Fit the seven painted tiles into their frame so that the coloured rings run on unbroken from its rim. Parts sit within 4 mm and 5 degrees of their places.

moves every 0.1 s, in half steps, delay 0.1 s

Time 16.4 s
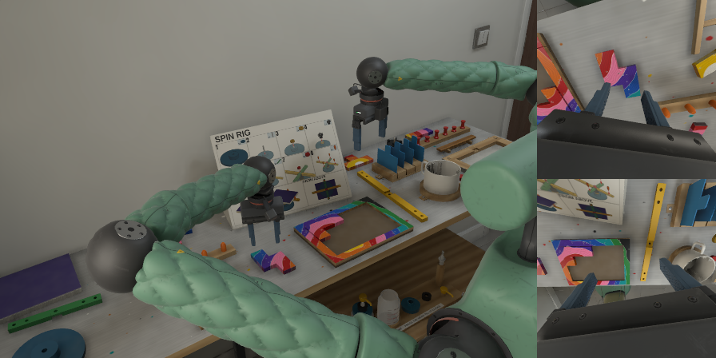C530 R565668583500600500574500568110e690631576 L477705512501600501400501499055e431624393

L382496424500546500500
L387498427500544500500
L392498431499544502500e485538419
L408502440499542502500e490532439
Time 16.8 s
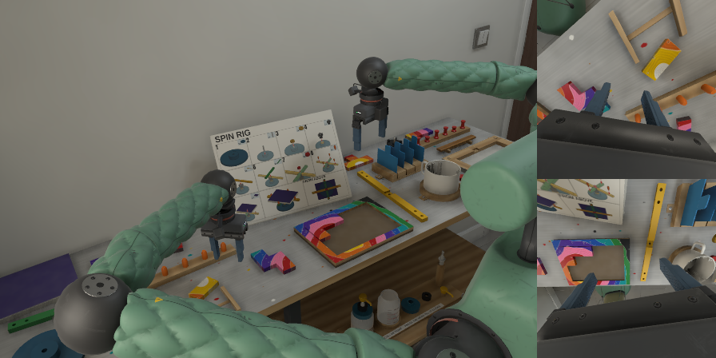C530 R565668583500600500574500568110e690631576 L454705497501600500405500531055e427632372

L422508451500540500500e493530452
L446522465500532500500
L467530478500522500500
L488532489
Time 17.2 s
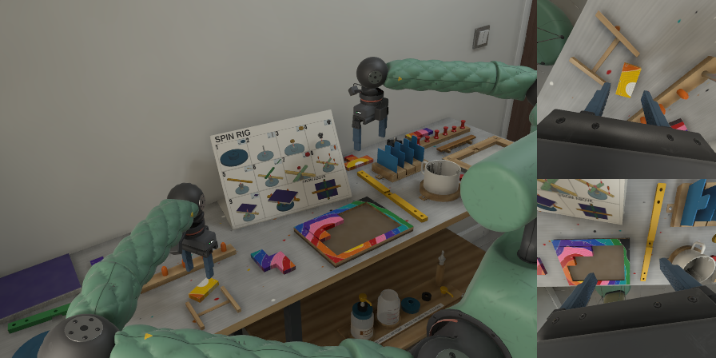C530 R565668583500600500574500568110e690631576 L439708488501600500416501554055e426638363

L498526496
L501516498
hold
hold
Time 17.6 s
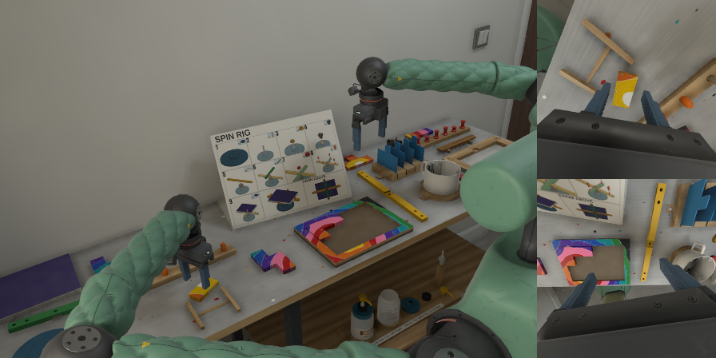C530 R565668583500600500574500568110e690631576 L438713487501600500417501556055e425640362

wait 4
L503498500
hold
hold
hold
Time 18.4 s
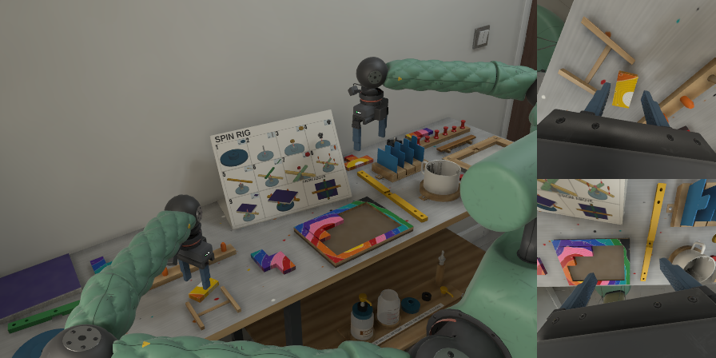C530 R565668583500600500574500568110e690631576 L438713488501600500417500556055e425640363

L504514498
L506530499
L504538501
L503532500e496512519
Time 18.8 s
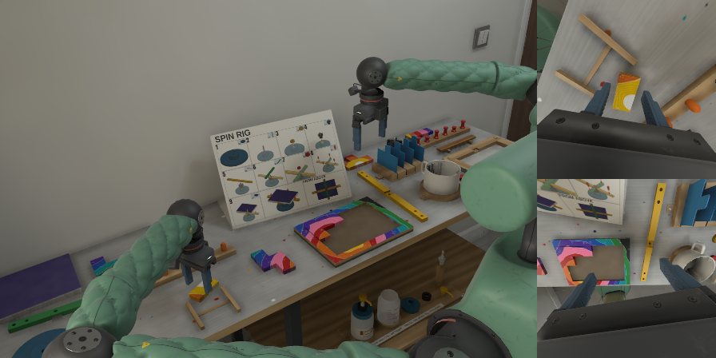C530 R565668583500600500574500568110e690631576 L439718488500600500417500556055e425642364

L501520498e498504516
hold
hold
L501496498500500500474
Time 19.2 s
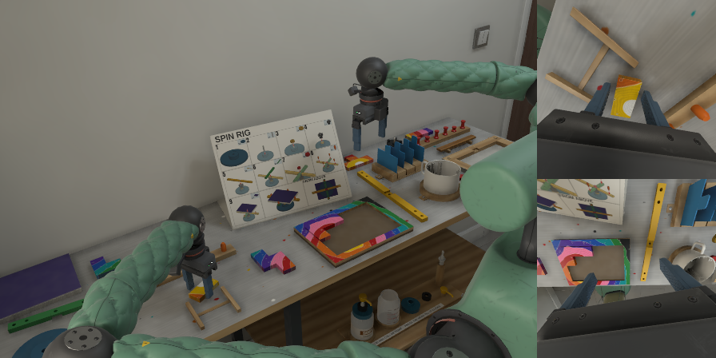C530 R565668583500600500574500568110e690631576 L439721488500600500417500556055e425642364

L501498498
hold
hold
L501498498502500501490
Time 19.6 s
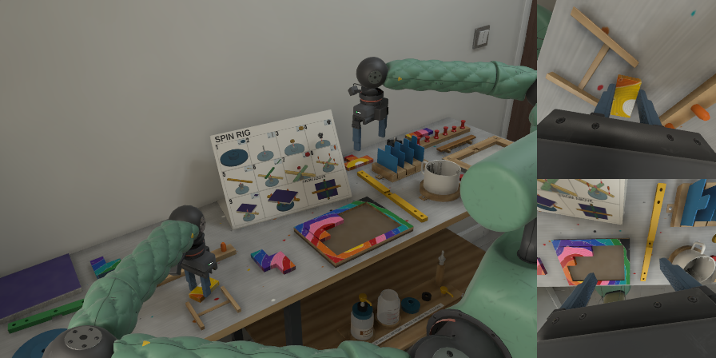C530 R565668583500600500574500568110e690631576 L439721488501600500417501556038e425642364

L501498498502500501490
L501498498500500500490
hold
hold
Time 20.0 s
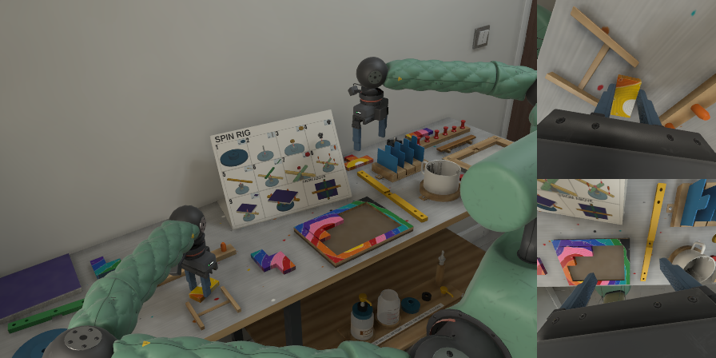C530 R565668583500600500574500568110e690631576 L439721488500600500417500556038e425642364

L500476497
L502452497
L515424503
L535410510500502500500e508466523
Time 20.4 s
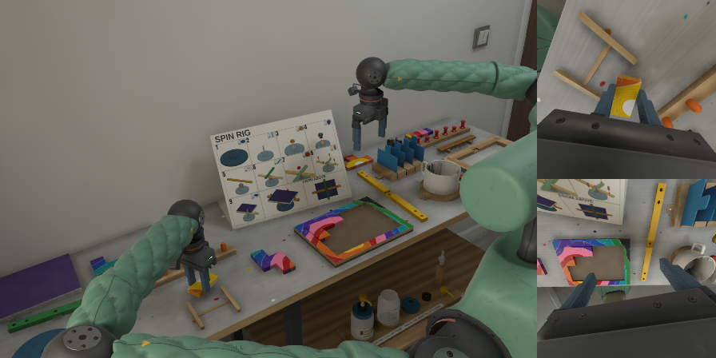C530 R565668583500600500574500568110e690631576 L440713488500600500417500556038e425639363

L571424525500506500500e508462543
L604452537500510500500e509462566
L624482544500514500500e507474585
L631492548500516500500e509476596
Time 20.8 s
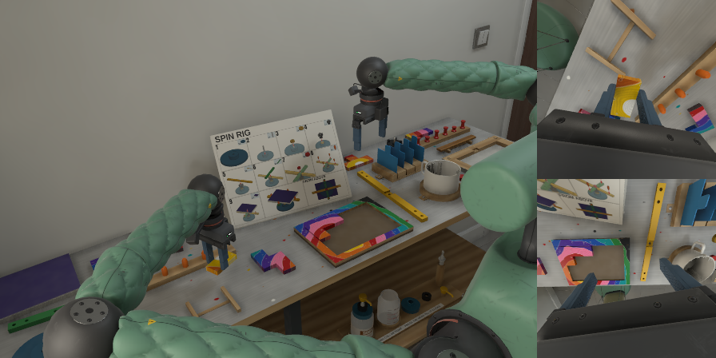C530 R565668583500600500574500568110e690631576 L459702495500600500421500561038e427631373

L636498548500518500500e513478604
L636498548501518498500e518478607
L636498548501518498500e523482611
L636496548501518498500e528482617
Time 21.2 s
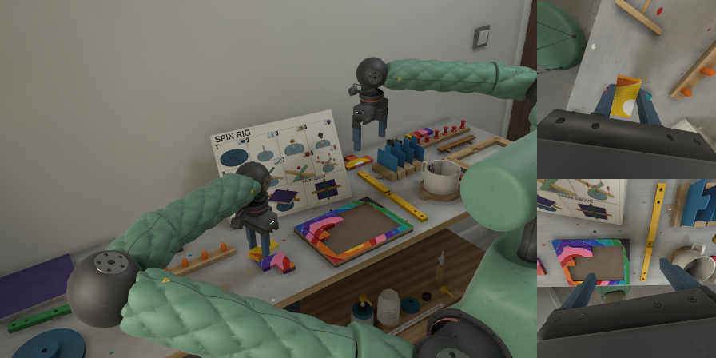C530 R565668583500600500574500568110e690631576 L486702506500600500429500570038e431625394

L637498546500518500500e533486621
L636496548501518498500e540486621
L635498546501518498500e546490620
L624496544501518498500e551494617
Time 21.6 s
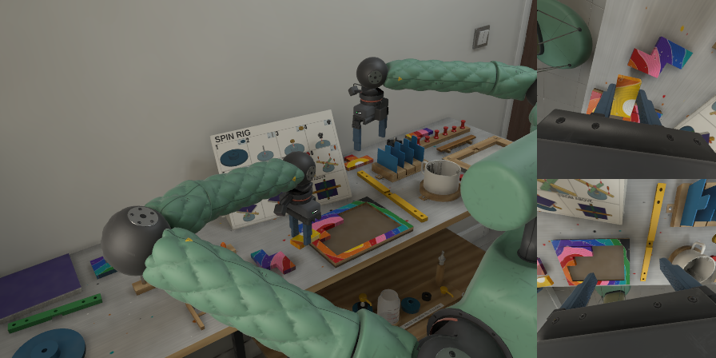C530 R565668584500600500574500568110e690631576 L514703516500600500438500579038e439621417

L609502538500518500500e546500603
L588510529501516498500e539508586
L560528519501512498500
L537544510501508498500
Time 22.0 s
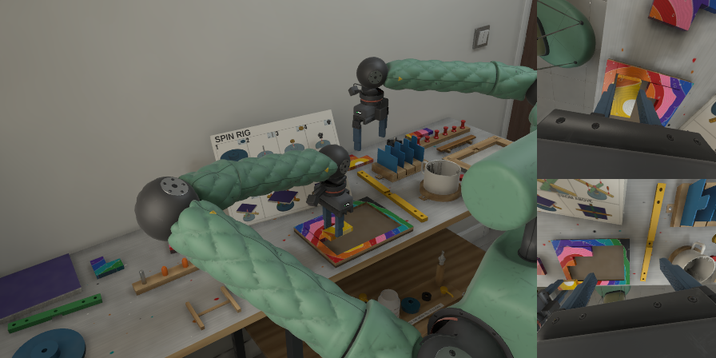C530 R565668583500600500574500568110e690631576 L533705523500600500448500585038e448620434

L516550502
L506540499500502500500
L500522497
L500506497
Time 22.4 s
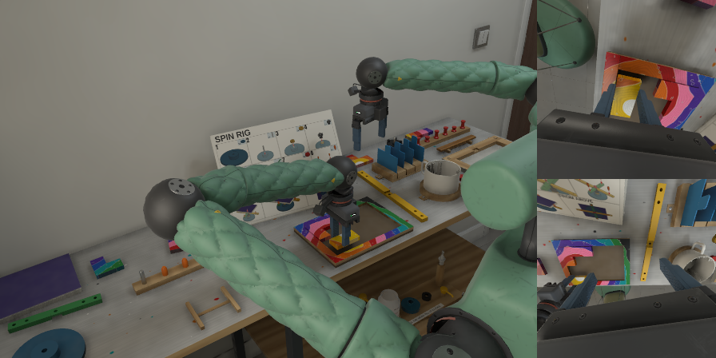C530 R565668583500600500574500568110e690631576 L535714523500600499449501586038e448625439

hold
hold
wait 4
L498496496
hold
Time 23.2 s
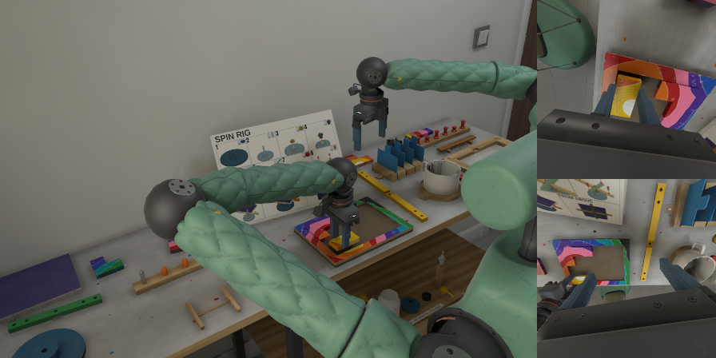C530 R565668583500600500574500568110e690631576 L535714523500600500449500586038e448625439

hold
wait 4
L501500498
L501506498
L501512498
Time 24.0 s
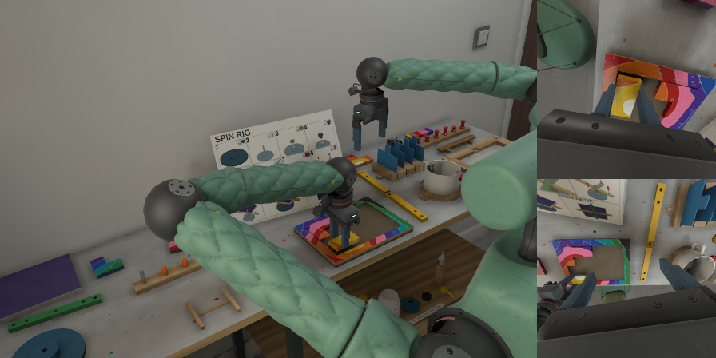C530 R565668583500600500574500568110e690631576 L535714523500600500449500586038e448625439

L501516496
L500516493
L500516490
hold
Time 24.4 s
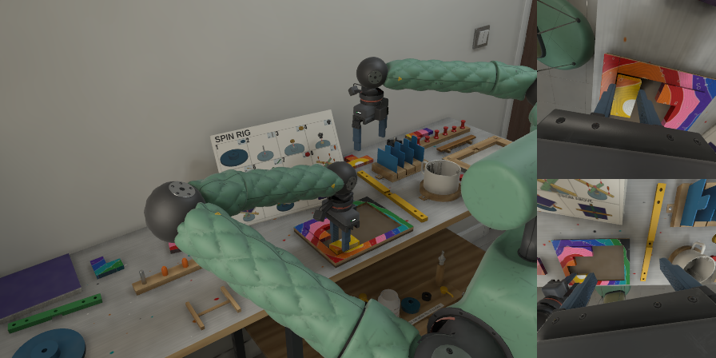C530 R565668583500600500574500568110e690631576 L535718523500600500449500586038e447627439

L501502496
L501498496500500500500
hold
L501498496500500500510
L501498496500500500507
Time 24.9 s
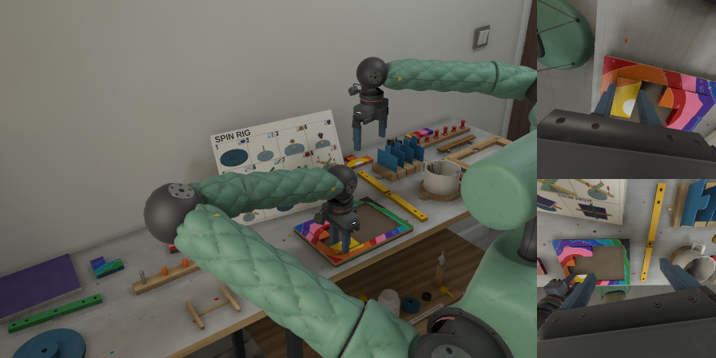C530 R565668583500600500574500568110e690631576 L535719523500600500449500586038e447627439

hold
hold
R501498498500500500460 L498494499
R509500511500506500460 L500476500e503492500
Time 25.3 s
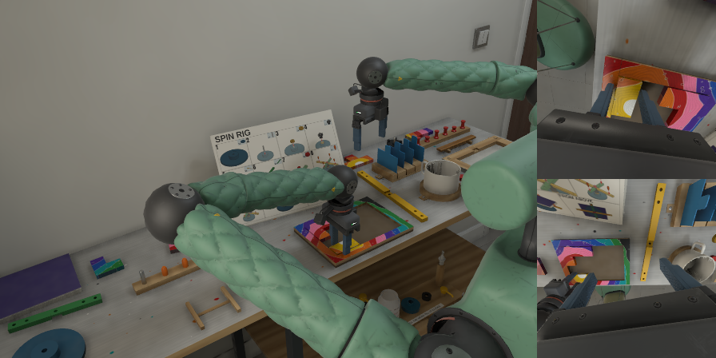C530 R565668583500600500574500568110e690631576 L535719522500600500449500586045e447627439

R520504530500514500460 L498454496e503482492
R542512558500524500464 L491432486e496476475
R557520584500534500500 L477424471e484476454
R567524601500542500500 L450438443e465486422
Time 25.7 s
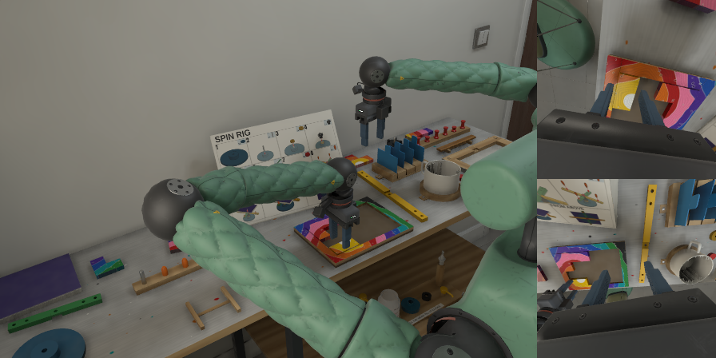C530 R571670592500600500581500558056e696635575 L534709521500600500449500586045e447621433

R571524606501544498500 L424464417e449498393
R571526609503544500500 L404480398e441510370
R570526608503544500500 L397484390e442518359
R571526606501544498500 L400482390e450524355
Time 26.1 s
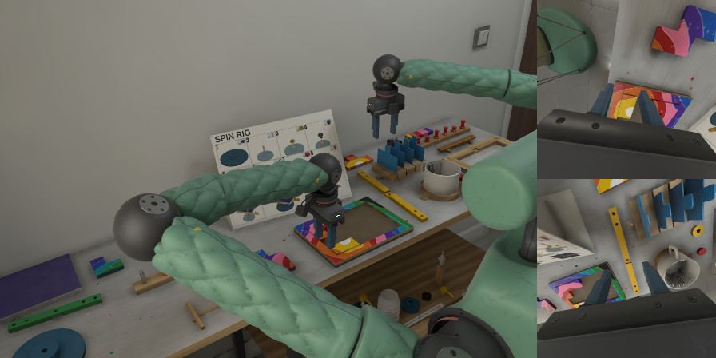C530 R585676614500600500595500531056e704642573 L518702504500600500449500586045e436621406

R572526608501544498500 L403484392e460528354
R574528609500544500500 L410486402e469530363
R573524610503546500500 L421486415e479530380
R571524606503544500500 L444490437e487524419
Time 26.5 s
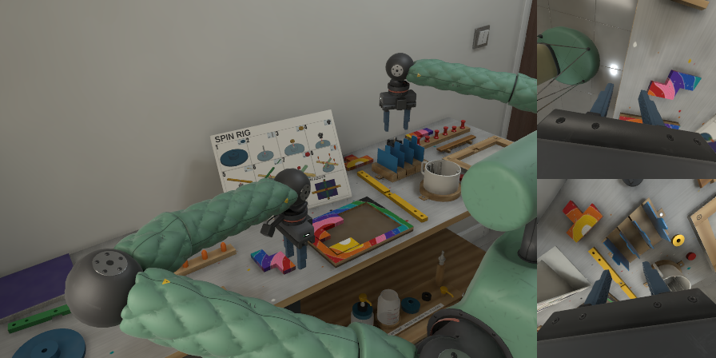C530 R600682637500600499600500500056e708646572 L499700484500600501449499586045e429626377

R573526610503546500500 L463494458e494518451
R571526609500544500500 L484496481e496508482
R573526610501544498500
R571524609501544498500
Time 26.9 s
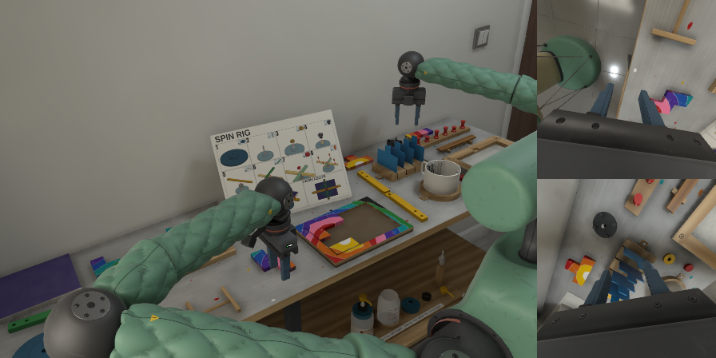C530 R615688659500600499595500469056e706648573 L492699477500600500449500586045e428628369

R571524609503544500500
R568522607503544500500e445496524
R568522604503544500500e434496529 L498496496
R569522605503544500500e421500534
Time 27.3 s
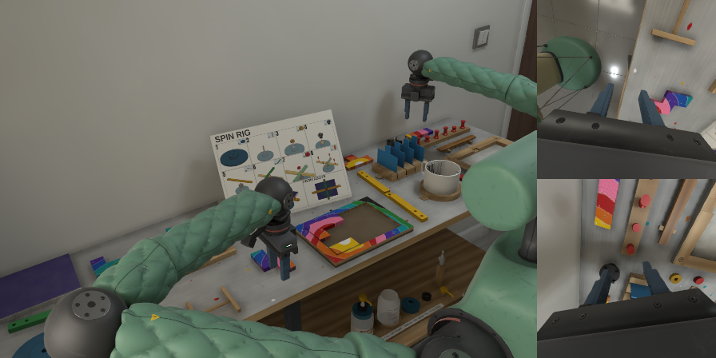C530 R629694682500600499581499441056e698648577 L492699477500600500449500586045e428628368

R566524603503544500500e406504537 L500498497
R557524589501544498500
R544528569503540500500
R529542546504530498500
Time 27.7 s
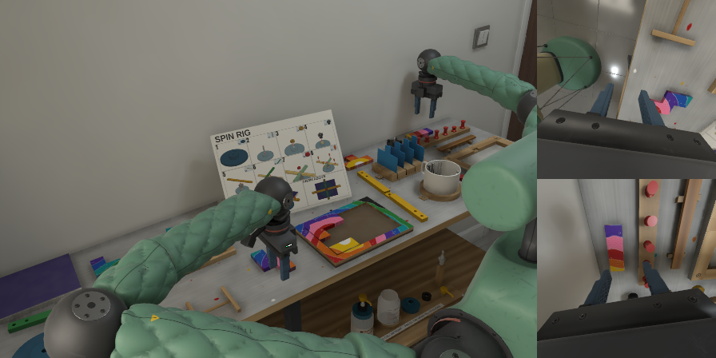C530 R643700702500600498559499419056e683649583 L492699477500600500449500586045e428628369

R517554527503518500500
R506556512501508498500
R502546501
R498526496
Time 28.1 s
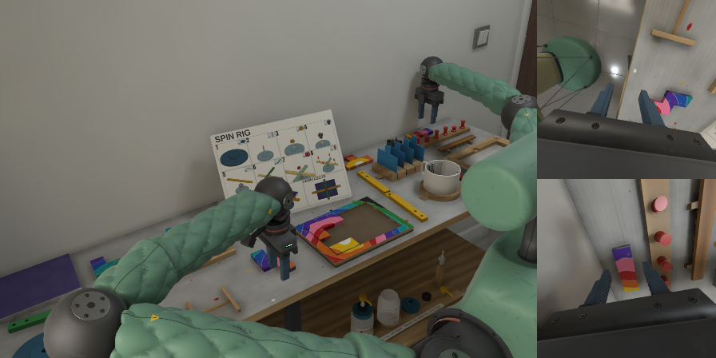C530 R646711708500600499549499413056e679655585 L492699477500600500449500586045e428628368

hold
hold
hold
hold
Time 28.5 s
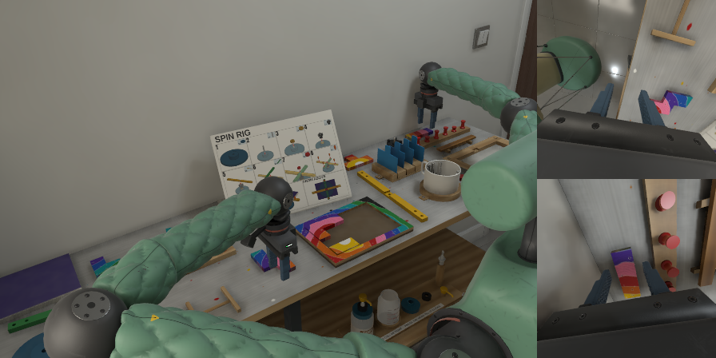C530 R646714708500600500549500413056e679655585 L492699477500600500449500586045e428628368

hold
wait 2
R500492493
R500490490
R500490493
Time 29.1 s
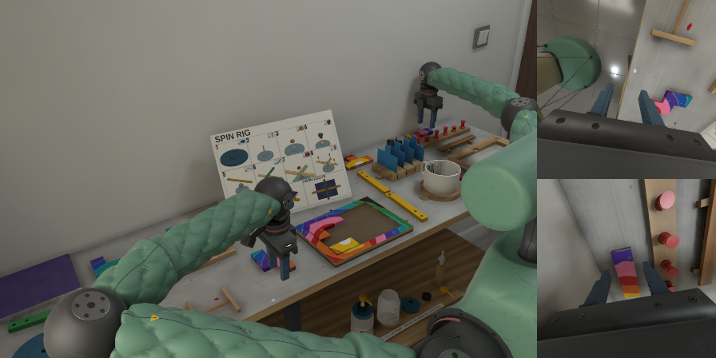C530 R646713707500600500549500413056e680655585 L492699477500600500449500586045e428628368

hold
hold
hold
hold
hold
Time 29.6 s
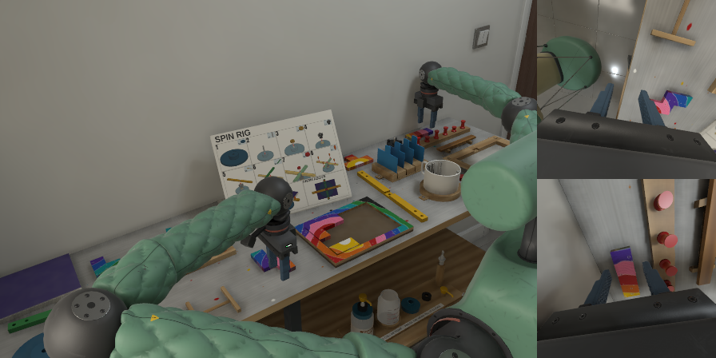C530 R646713707500600500549499413056e680655585 L492699477500600500449500586045e428628368

hold
hold
R499496494
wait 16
R496500492
R490508490500502500500
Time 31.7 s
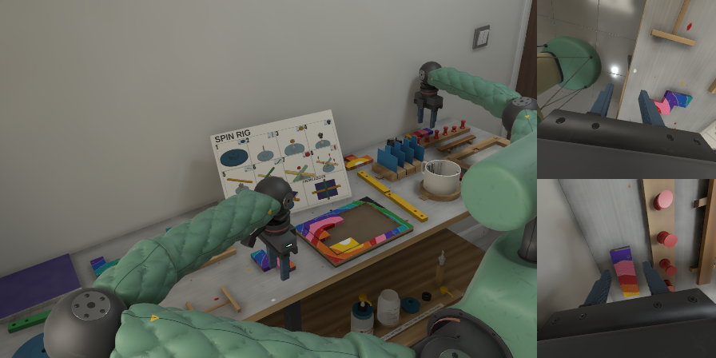C530 R646713707500600500549499413056e681655584 L492699477500600500449500586045e428628368

R490512490
R493514492
R498514493
R499514494
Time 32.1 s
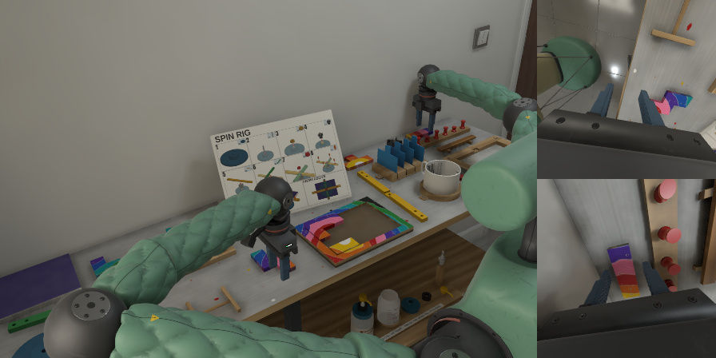C530 R644717706500600499548499412056e681656584 L492699477500600500449500586045e428628368

R500514497
R500516497
hold
R501502496
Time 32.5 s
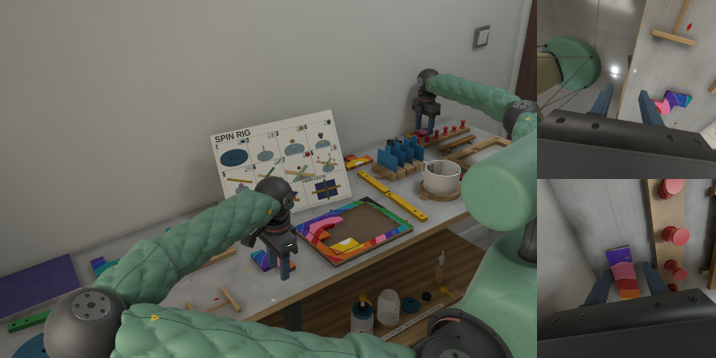C530 R644721706500600499548499412056e681658585 L492699477500600500449500586045e428628368

hold
R501494496502500501474
hold
hold
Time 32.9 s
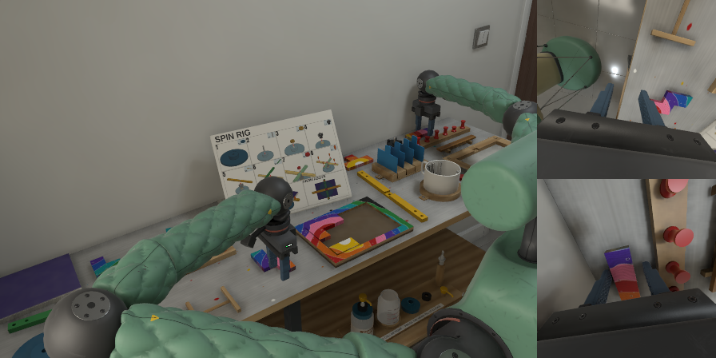C530 R644721706500600500548500412056e682658584 L492699477500600500449500586045e428628368

hold
hold
hold
R501496496500500500490
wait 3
R501474496
